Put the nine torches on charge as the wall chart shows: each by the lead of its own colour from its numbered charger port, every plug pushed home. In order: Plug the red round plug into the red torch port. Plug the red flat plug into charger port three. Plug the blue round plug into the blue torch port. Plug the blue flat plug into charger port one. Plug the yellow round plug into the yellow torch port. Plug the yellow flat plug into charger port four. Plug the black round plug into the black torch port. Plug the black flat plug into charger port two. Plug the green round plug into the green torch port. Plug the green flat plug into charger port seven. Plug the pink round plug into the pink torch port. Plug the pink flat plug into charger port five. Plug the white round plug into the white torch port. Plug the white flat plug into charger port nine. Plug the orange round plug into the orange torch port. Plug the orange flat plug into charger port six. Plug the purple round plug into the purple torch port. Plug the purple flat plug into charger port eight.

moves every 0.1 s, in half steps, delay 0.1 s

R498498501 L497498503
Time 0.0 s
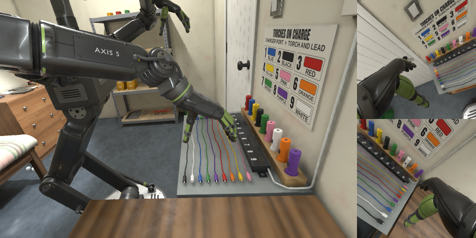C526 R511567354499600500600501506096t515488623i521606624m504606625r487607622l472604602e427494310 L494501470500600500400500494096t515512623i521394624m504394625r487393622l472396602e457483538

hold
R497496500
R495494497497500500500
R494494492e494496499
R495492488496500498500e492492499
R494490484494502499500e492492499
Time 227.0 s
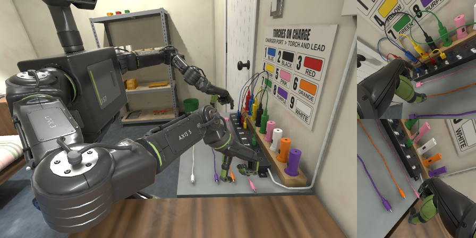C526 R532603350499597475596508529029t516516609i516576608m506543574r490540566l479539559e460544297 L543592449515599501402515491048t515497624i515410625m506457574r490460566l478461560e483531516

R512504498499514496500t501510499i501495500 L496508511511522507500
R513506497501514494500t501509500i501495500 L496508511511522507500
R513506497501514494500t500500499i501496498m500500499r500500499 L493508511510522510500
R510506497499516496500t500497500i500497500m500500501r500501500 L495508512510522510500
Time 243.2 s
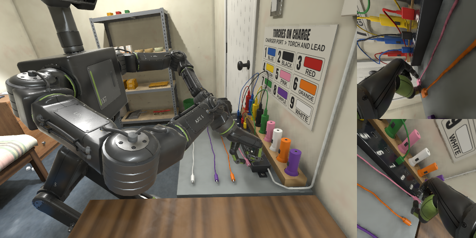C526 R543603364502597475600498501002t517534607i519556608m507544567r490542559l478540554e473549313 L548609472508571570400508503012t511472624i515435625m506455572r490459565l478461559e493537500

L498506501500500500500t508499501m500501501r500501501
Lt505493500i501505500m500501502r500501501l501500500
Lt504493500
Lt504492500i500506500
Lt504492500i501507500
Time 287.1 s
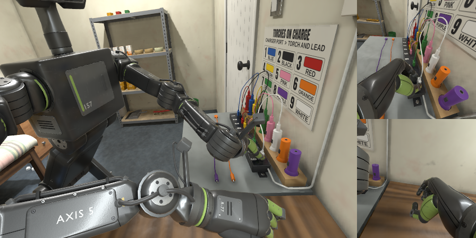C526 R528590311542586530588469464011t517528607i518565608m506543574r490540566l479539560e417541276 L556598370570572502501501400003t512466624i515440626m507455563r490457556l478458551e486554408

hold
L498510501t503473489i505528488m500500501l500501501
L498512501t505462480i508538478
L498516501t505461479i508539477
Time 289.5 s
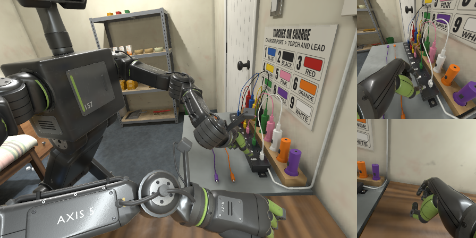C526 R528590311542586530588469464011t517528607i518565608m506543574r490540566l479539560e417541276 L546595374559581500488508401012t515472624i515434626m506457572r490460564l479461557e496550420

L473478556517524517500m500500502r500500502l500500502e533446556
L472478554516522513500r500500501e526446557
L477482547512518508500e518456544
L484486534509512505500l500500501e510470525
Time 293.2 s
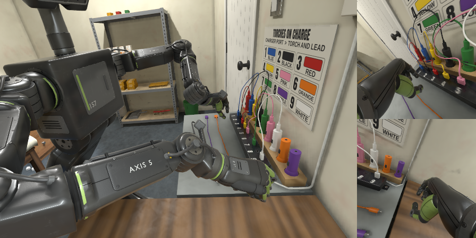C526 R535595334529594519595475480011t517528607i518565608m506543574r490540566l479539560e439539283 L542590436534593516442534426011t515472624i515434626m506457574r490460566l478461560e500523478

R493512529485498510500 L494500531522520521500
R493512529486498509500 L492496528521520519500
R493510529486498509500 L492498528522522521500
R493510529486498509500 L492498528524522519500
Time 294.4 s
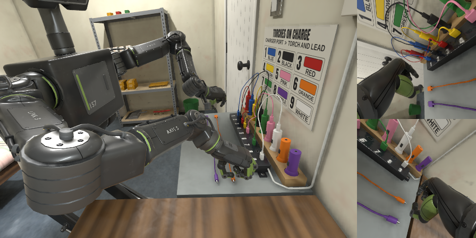C526 R531604351508599488599490490011t517528607i518565608m506543574r490540566l479539560e458538299 L538590457510584553404523482011t515472624i515434626m506457574r490460566l478461560e494515491

R494512528486498509500 L495538532522522518500e494540521
R493512526486498509500 L498554535524522517500e494554521
R495510522488498507500 L499552530519518513500e492554519
R496504517491498505500 L499536521512512508500e494540515
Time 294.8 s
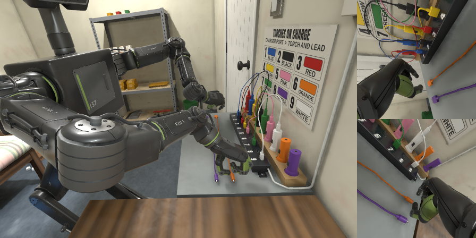C526 R530607357502598478600496492011t517528607i518565608m506543574r490540566l479539560e464538307 L538598465509575566401511501011t515472624i515434626m506457574r490460566l478461560e492522496

R496502508 L498518510507508505500e496522508
hold
hold
L499496498
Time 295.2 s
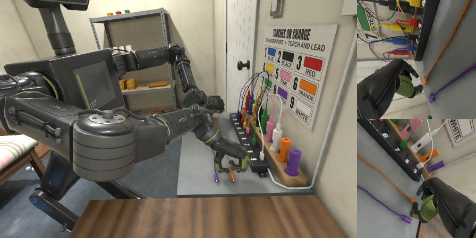C526 R530608360500597474600498493011t517528607i518565608m506543574r490540566l479539560e466539310 L538603468510571570400506508011t515472624i515434626m506457574r490460566l478461560e491528498

hold
R497498500
R496502498 L497500500
R496508495 L497506497500500497500
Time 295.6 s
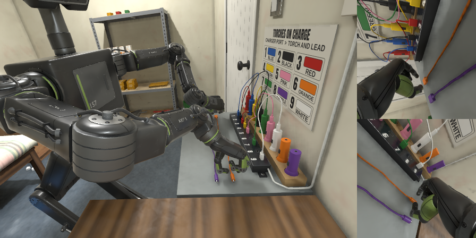C526 R530608359500597474600498493011t517528607i518565608m506543574r490540566l479539560e466538310 L538603468510571569401506508011t515472624i515434626m506457574r490460566l478461560e491528498

R496514495500502500500 L497514497
R497520497 L497522497
R497520497 L496524498e502526493
R497516497 L496518498e499528498
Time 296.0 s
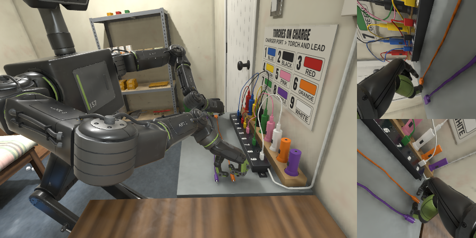C526 R530612359500597474600498493011t517528607i518565608m506543574r490540566l479539560e465540311 L538607467511571570401508508011t515472624i515434626m506457574r490460566l478461560e492530497

R499508498 L497510500e497520503
hold
L498506504t505501501
Ri499500500
Lt506501501
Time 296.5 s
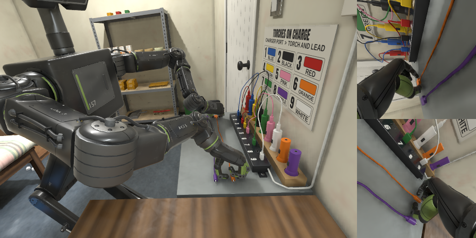C526 R530613359500597475600498492011t517529606i518565607m506543574r490540566l479539560e465542311 L538609467511571570401508508011t511471624i515434626m506457574r490460566l478461560e491533497

Rt500505500i500495500 Lt504496501i500506500
hold
Lt504494500i501507500
Ri501496501 Lt504492499i501508499
Rt501502500i501496501 Lt504492499i501509499
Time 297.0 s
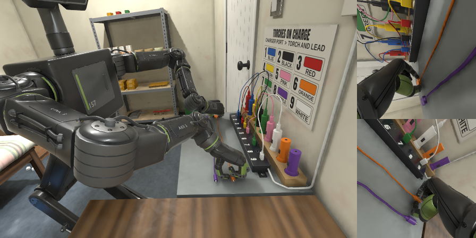C526 R530613359500597475600498492004t517533606i518561607m506543574r490540566l479539560e465542311 L538609467511571570401508508008t511470625i515437626m506457574r490460566l478461560e491533497

Rt500498500i500496501 Lt504497499i501506498
Rt500498500i499500500 Lt504493498i502510497m500500499r500500499l501500499
Rt500501499i500499499r500500499l500500499 Lt504489497i502514495m500500497r500500497l501500497
Rt501505498i501497498m500500497r500500497l501500498 Lt504487496i503516495
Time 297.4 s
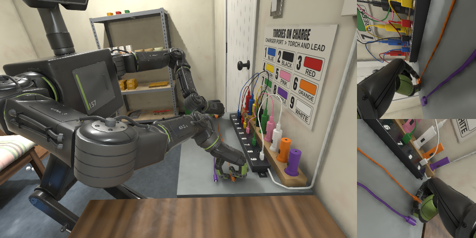C526 R530613359500597475600498492003t517532606i518557607m506543574r490540566l479539560e465542311 L538609467512571570401509508005t512467624i515439626m506457574r490460566l479461560e491533497

Rt501506498i501495498l501500497 Lm500500497r500500497l501500497
Rm500500497r500500497 Lm500500497r500500497l501499497
Rt501505498i501495498m500500497r500500497l501500497 Lm500500497
Rm500500497r500500497 Lt503489497m500500497r500500497l500500498
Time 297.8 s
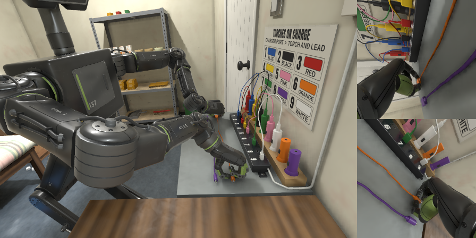C526 R530613359500597475600498492001t518535605i519557607m506544571r490540563l479539557e465542311 L539609467512571570401509508003t512466624i515439626m506456570r490460562l479461556e491533497

Rm500500497r500500497l500500498 L494506502m500500497r500500497l500500498
R496496501m500500497r500501497l500500498 L494500502
R496486501i500494498m500500497l500501498 L494490502m500500497r500499498l500499498
R497472503t500503499i500495499m500500497r500501498l500501498 L494476499
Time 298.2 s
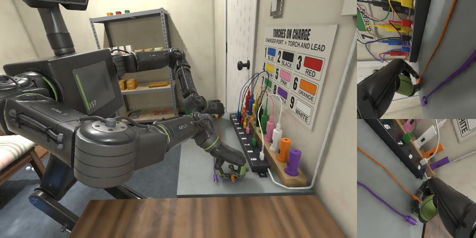C526 R530613359500597475600498492000t518535605i519557607m506544567r490540559l479539554e465542311 L538608467512571570401509508003t513466624i516439626m506456567r490460559l479460553e491533497

R499460506t500502500i500497499m500501498r500501498 L496462495t502489497i501512496m500500497r500499498l500499499
R499460506t500501500r500502499l500501499 L498460491t502493498i501509497m500499498r499499499l500499499
R498466507m500500501r500501501l500501500 L496466493t502494499i501507498m500499500l500499500
R498476504t500502499m500500502l500500501 L498476494i501507498m500500502r500499501l500500501
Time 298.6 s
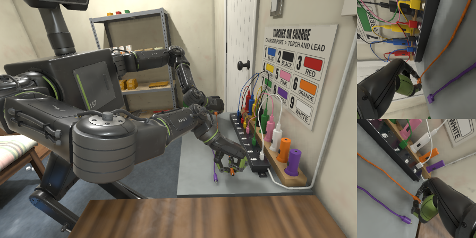C526 R530606360500597474600498493001t518534606i519557608m506544564r490542557l479540552e466538310 L538603466511571569401508508004t513467624i516440626m506456564r490459557l479459551e490531499

L497488497t501492498r500500502l500500502
R499496498 L499494498
hold
hold
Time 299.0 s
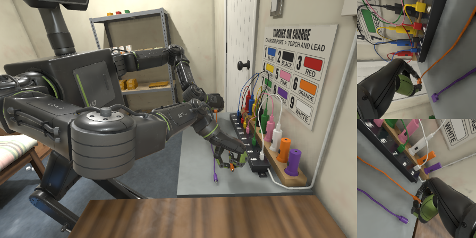C526 R530604360500597474600498493001t518534606i519557608m506544566r490542559l478540553e466537310 L538600466511571569401508508005t513468625i516440626m506456566r490458559l478459553e490529499

hold
hold
R498498494 L497498497
hold
hold
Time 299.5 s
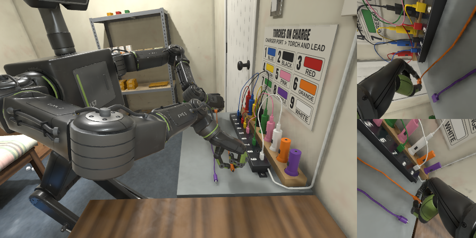C526 R530604360500597474600498492001t518534606i519557608m506544566r490542559l478540553e466537310 L538600466511571569401508508005t513468625i516440626m506456566r490459559l478459553e490529499

hold
R495488504503502497500m500500501r500500501l501500501 L493486495t502491498i501509498m500500501l501501501
R495474507506504495500t500503498i501496498m500499500r499500500l501500500e499488496 L490474490t502490497i501510497l501500500
R496460508511508488500t500504498i501495498m500500499r500500499l500501499e495482488 L486462486497496497500m500500499r500499499
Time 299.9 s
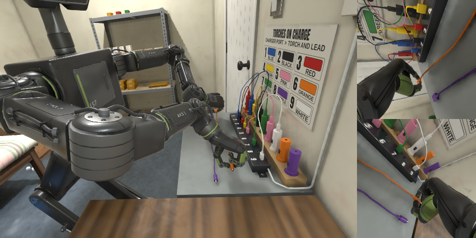C526 R529602360500597476600497492001t518534606i519557608m506544566r490542559l479540554e466537310 L537598465511571569401508508005t513468625i516440626m506456566r490459559l478459554e490529499

R501456507517512486500 L486458483493494498500r500499498l500499499e502480493
R508462504522516482500m500501498r500501498 L491466479488490495500m500500498l500500499
R517472499525516480500 L496478480484488493500
R522480498525516480500 L499486480481486492500
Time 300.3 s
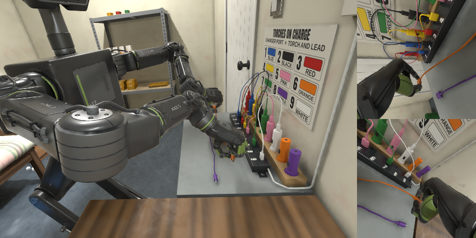C526 R531594362510599488597487481001t517534606i519556608m507545564r490543557l478541552e464535307 L535591461510576565401511502005t513468624i516441626m507456565r490458557l478459552e490526499

R523480497525518480500 L500486482481484492500
R523480497526518478500 L499488480478484492500
R522482495526518478500 L499488480478486492500
R522482498526516478500 L498488481481486492500
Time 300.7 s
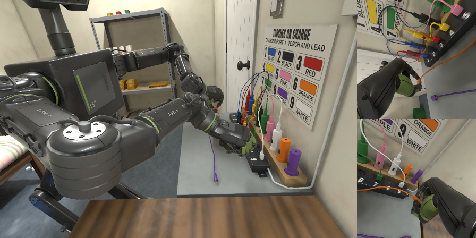C526 R537591362525597504591478465001t517534606i519556608m507545564r490543557l478541552e462539304 L535590457507584553402515489005t513468624i516441626m507456564r490458557l478459552e491526499

R523480499526516478500 L498486481481486492500
R522482498526518478500e493518498 L499488480480486491500
R522482498525518480500 L500488482480484491500
R522482498523518478500 L500488482480484491500
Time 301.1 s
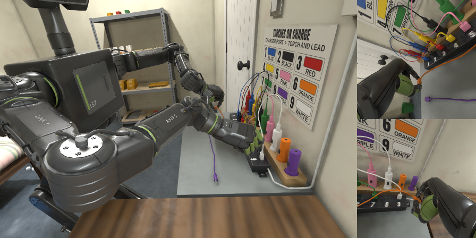C526 R543586363541589518582472450001t517534606i519556608m507545564r490543557l478541552e460543303 L535587452507591541405518476005t513468624i516441626m507456564r490458557l478459552e491527499

R522484498526518478500 L498488481481486492500t501490498l500500499
R523484499526516478500 L498488481479486494500
R523482499526516478500 L498488481478486492500
R523482499525518477500e503520513 L499488483480486491500
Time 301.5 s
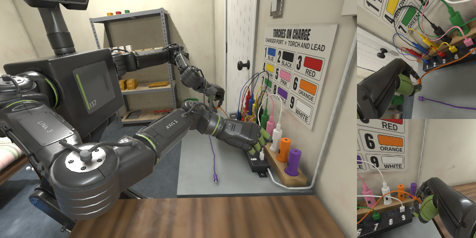C526 R549583363557577527570471434001t517534606i519556608m507545564r490543557l478541552e459549304 L535586448508596527409518462005t512468625i516441626m507456564r490458557l478459551e491528499

R521484501523518478500e504522517 L498488481480486491500
R523484502525518480500e504526520 L499490480480484491500
R523484499526518478500 L499490480481484492500
R523484499526516478500 L498488481479486494500
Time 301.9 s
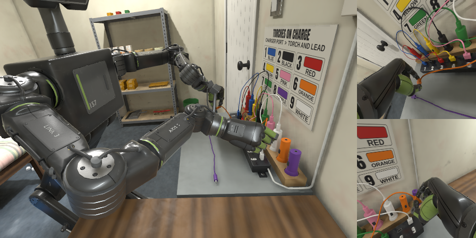C526 R555579363572561532556475421001t517534606i519556608m507545564r490543557l478541552e459554307 L536584443512598513415517450005t512468625i516441626m507456564r490458557l478459551e491529499

R523484499526516478500 L498488481478486492500
R523484502526518478500 L498490481480486491500
R524484504523518478500 L498490481481486492500e503498495
R525486505523518478500e505538547 L498488481481486492500
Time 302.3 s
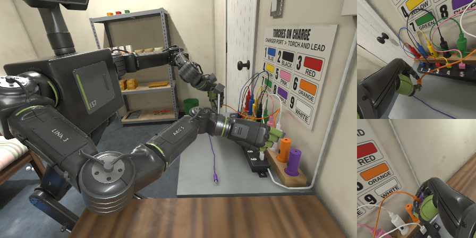C526 R561575363585543532542484411001t517534606i519556608m507545564r490543557l478541552e460560313 L536582439517599499422513439005t512468625i516441626m507456564r490458557l478459551e491530498

R529490507525516480500e501546558 L498488481480486491500
R537502516523516481500t500504499i501495497l500500499e506540573 L496490480478486492500
R542514523520514483500t500505498i501494496m500500499r500500499 L498490481478484492500
R536520522514510489500t500506498i501493496 L498490481481486492500
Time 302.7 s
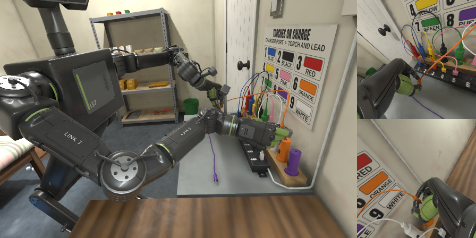C526 R569574366593525527529494404001t517534606i519556608m507545564r490543557l478541552e461568325 L536580434523596486430506429005t512468625i516441626m507456564r490458557l478459551e491530498

R525520515509506492500t501507497i502492495 L498492481482486491500
R511514507505504496500t501508497 L497492484485490494500
R500508500t501505498i501494496 L497492490489494496500
Rt501503499i500495497 L498494494
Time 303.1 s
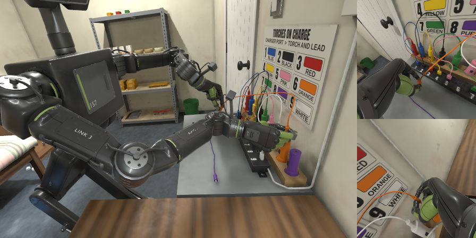C526 R575578368595519524524499403001t517535606i520556608m507545563r490543556l478541551e464569335 L536579431529593476436500423005t512468625i516441626m507456564r490458557l478459551e492532497

R497500500
hold
L497498500
hold
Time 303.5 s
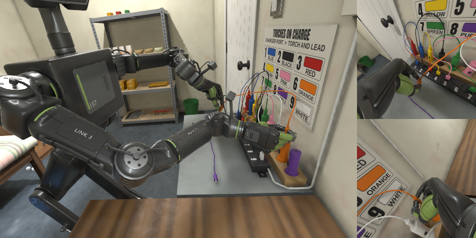C526 R575579369595519524524499403001t517534606i519556608m507545563r490543556l478541551e464570336 L536578431530592475437500422005t512468625i516441626m507456564r490458557l478459551e491532497

hold
hold
R497502497502500499500
R497508497503500497500e495510509
R499508498e492514512
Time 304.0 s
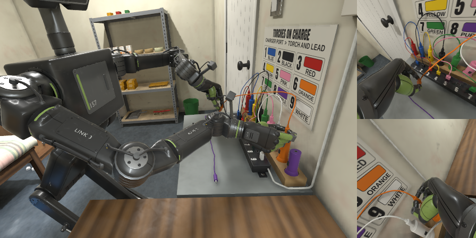C526 R575579368595518524524499403001t518534606i519556608m507545563r490543556l478541551e464570336 L536578431530592475437500422005t512468625i516441626m507456564r490458557l478459551e491532497

R499504498e493512511
R497504497499500498500
R496506498496500498500
R497506500493500498500
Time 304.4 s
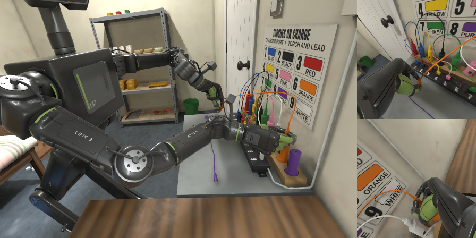C526 R575581368596517524524499403001t518534606i519556608m507545563r490543556l478541551e462572337 L536578431530592475437500422005t512468625i516441626m507456564r490458557l478459551e491532497

R499506498493500498500
R499506498t499505498
Rt499506498i501494497
Rt499507497i501493496 Lt501489497
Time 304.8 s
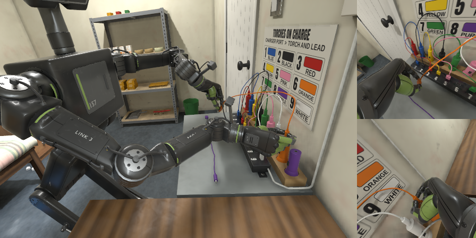C526 R575581368596517523524495403001t518534606i519556607m507545563r490543556l478541551e462573338 L536578431530592475437500422005t512468625i516441626m507456564r490458557l478459551e491532497

Rt499508497
Rt500508496i502492495
R496502498t500509496i502491494
hold
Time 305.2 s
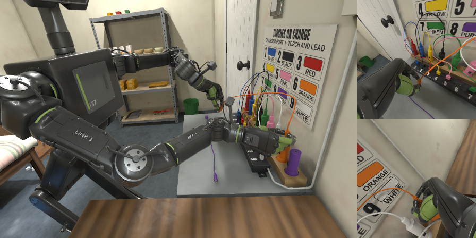C526 R575582368596517523524495403001t518534606i519556607m507545563r490543556l478541551e462573338 L536578431530592475437500422004t511468625i516441626m507456564r490458557l478459551e491532497

hold
hold
hold
hold
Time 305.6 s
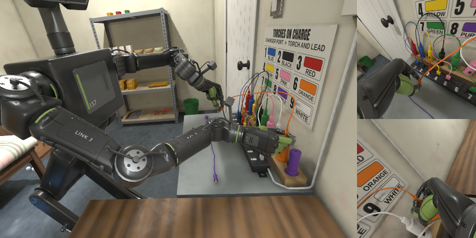C526 R575582368596517523524495403001t518535606i519556607m507545563r490543556l478541551e462573338 L536578431530592475437500422004t511468625i516441626m507456564r490458557l478459551e491532497

R499504498497500505500t500511495i502489493
R499506498494500508500t501517491i504484489
R499510498491500505500t501518490i503483488
R497516497490500500500t501518490 Lt503489497i501509497
R497520497489500499500i504482487
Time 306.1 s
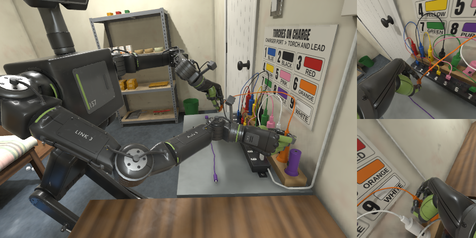C526 R575582368595521522525491403000t519535606i519556607m507545563r490543556l478541551e462572338 L536578431530592475437500422004t511468625i516441626m507456564r490458557l478459551e491532497

R495524497492500499500
R495524497493500501500
R496520495493500501500
R497508497503502503500t500518489i504483489
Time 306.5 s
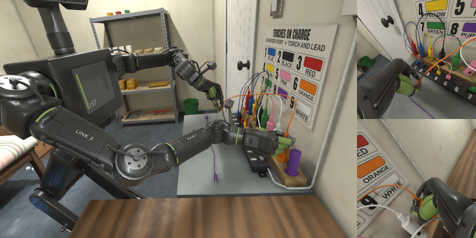C526 R575584368595521521525484404000t520536606i519556607m507545563r490543556l478541551e462573339 L536578431530592475437500422004t512467625i515440626m507456564r490458557l478459551e491532497

R497500497511502504500
R496498498510500502500
hold
R496500498503500500500
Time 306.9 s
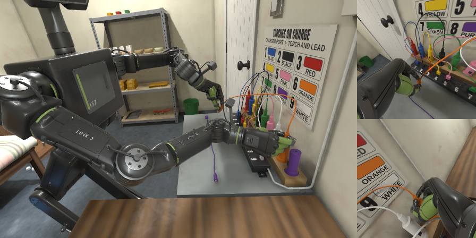C526 R575584368595522521524488404000t520536606i519556608m507545563r490543556l478541551e462573339 L536579431530592475437500422004t512467625i515440626m507456564r490458557l478459551e491532497

hold
Rt500514492i503486492
R497500497t500505498i501495498
R497498497t500499500i500501500
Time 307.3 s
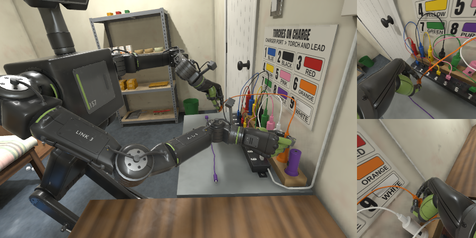C526 R575584368595522522524489404000t520536606i519556608m507545563r490543556l478541551e462573339 L536578431530592475437500422004t512467625i515440626m507456564r490458557l478459551e491532497

Rt500497500i499503500
Rt500495500i499505500
Rt499492501i499508499m500499505r500499502l500500501
Rt498494501m500498507r500498506l501498505
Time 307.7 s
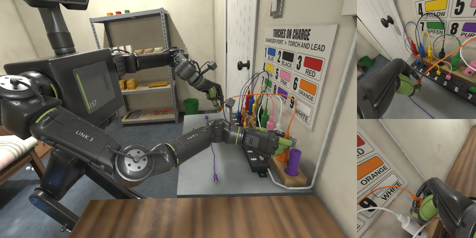C526 R575584368595522522524489404006t520532606i518561608m507545563r490543556l478541551e462573338 L536578431530592475437500422004t512467625i515440626m507456564r490458557l478459551e491532497

Rt498499500i500503500m500498508r500498506l501499504
Rm500500506r500499502
Rm500501504r500500502l501499503
R496494498r500500502 L497498497500498500500
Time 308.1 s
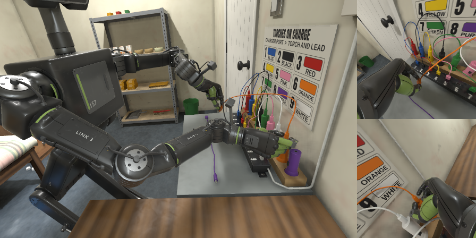C526 R575584368595522522524489404010t518529607i518565608m507543572r490540562l478540555e462573338 L536578431530592475437500422004t512467625i515440626m507456564r490458557l478459551e491532497

R485490494502502506500 L499500493499496498500
R472486492505502512500r500500502l500500502 L501502489497494497500
R462482485501500514500m500500501r500500502e490502459 L505504481496490495500
R455480477499494514500r500500502e484500443 L508506472494486492500
